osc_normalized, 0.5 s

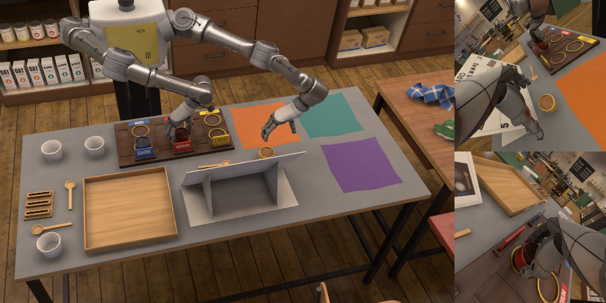R 510 130 883, 0 0 -100, 26 -97 0, 53, tips 12 13 134, 25 80 135, 7 84 135, -11 78 131. L 665 493 974, 0 0 -100, 1 100 0, 104, tips 9 10 133, 25 -112 135, 6 -113 135, -11 -113 131. Base. Camera 1811 -68 2231, -64 20 -74, 26 97 3

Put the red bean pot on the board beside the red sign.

[0.000, -0.008, -0.077, 0.000, 0.000, 0.000, 0.27, 0.000, 0.000, 0.000, 0.000, 0.000, 0.000, 0.000, 0.000, 0.000, 0.000, 0.000, 0.000, 0.000, 0.000, 0.000, 0.000, 0.000, 0.000, -1.00, 0.000, 0.000, 0.000, 0.000, 0.000, 0.000, 0.000, 0.000, 0.000, 0.000, 0.000, 0.000, 0.000, 0.000, 0.000]
